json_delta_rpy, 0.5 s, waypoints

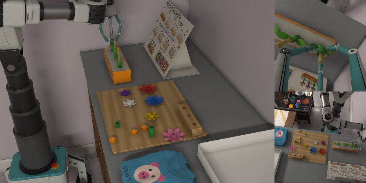R 460 292 928, 1 1 -100, 0 100 1, 42, tips 0 -27 199, 24 14 199, -23 14 200. Base. Camera 402 -1555 1709, 8 85 -52, 99 -13 -5

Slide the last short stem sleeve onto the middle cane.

{"arm": {"position": {"x": -1.3, "y": -38.7, "z": 88.5}, "rotation": {"roll": -0.8, "pitch": 0.5, "yaw": 0.0}, "thumb": {"thumb_x": 0.0, "thumb_y": 0.0, "thumb_z": -0.1}, "index": {"index_x": -0.2, "index_y": 0.2, "index_z": -0.1}, "middle": {"middle_x": -0.3, "middle_y": 0.1, "middle_z": -0.1}}, "base": {"forward": 0.0, "left": -1.0, "turn_left": 0.0}}
